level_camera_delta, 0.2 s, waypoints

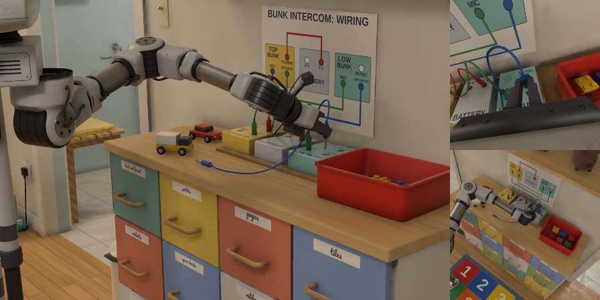R 227 431 1746, 68 51 53, 61 0 -79, 12. Camera 548, -1 26 96, 100 2 0

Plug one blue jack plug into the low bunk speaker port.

R500500500500500500488
